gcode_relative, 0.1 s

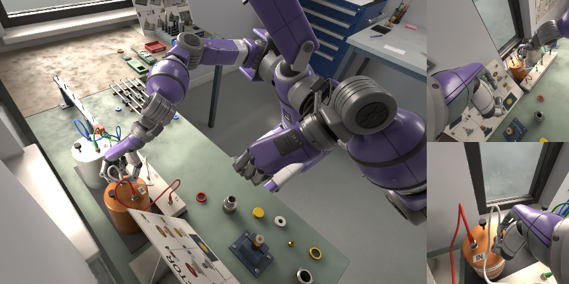R 715 102 153, 17 50 -85, 95 -32 0, 3, tips 19 33 107, 18 58 107, 6 45 63, -10 43 56. L 467 304 332, -2 -14 -99, -99 14 0, 13, tips 17 -27 106, 18 -66 108, 7 -43 74, -10 -40 66. Base. Camera 713 503 720, -38 -57 -73, -88 45 11

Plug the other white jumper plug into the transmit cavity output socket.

T1 G91 G1 X0.7 Y-0.9 Z0.0 A0.0 B-0.1 C-7.9 S0.0
T2 G91 G1 X0.0 Y0.0 Z0.0 A0.0 B0.0 C0.0 S12.2
